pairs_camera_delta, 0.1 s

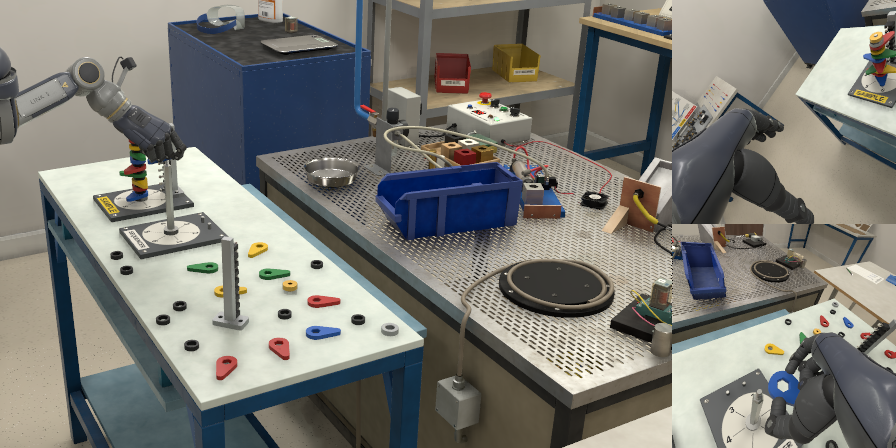R -356 -136 1956, 16 69 71, 90 19 -38, 19, tips 18 23 107, 17 69 108, 6 45 63, -10 42 57, -22 42 51. L -737 -258 1854, -2 91 41, 5 41 -91, 96, tips 15 12 123, 21 -106 124, 4 -106 125, -13 -107 122, -28 -104 102. Base. Camera 886, 2 -91 -41

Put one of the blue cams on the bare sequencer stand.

R: position x=-2 y=-16 z=+22 rotation rx=+0.6 ry=-4.9 rz=-2.6 grip=-15 thumb thumb_x=+0 thumb_y=+5 thumb_z=-2 index index_x=+1 index_y=-6 index_z=-2 middle middle_x=+0 middle_y=+0 middle_z=-1 ring ring_x=+0 ring_y=+0 ring_z=+0 little little_x=+0 little_y=+0 little_z=+0 | L: position x=+0 y=+0 z=+0 rotation rx=+0.1 ry=+0.0 rz=+0.0 | base forward=+0 left=+0 turn_left=+0.0
